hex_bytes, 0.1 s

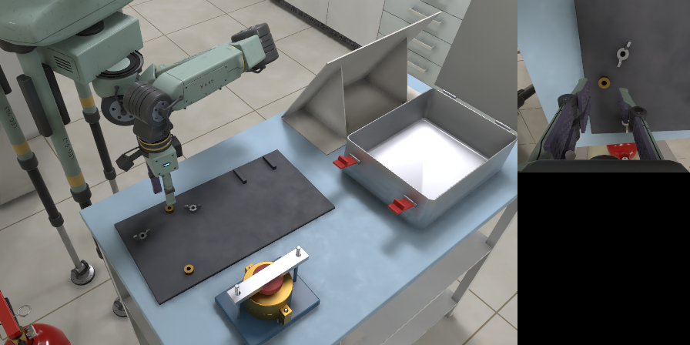R -201 785 697, 0 100 0, 51 0 -86, 36. Base. Camera 862, 1 72 69, 100 -1 0

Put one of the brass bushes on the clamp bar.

8008008797FF7FF839B41800800800
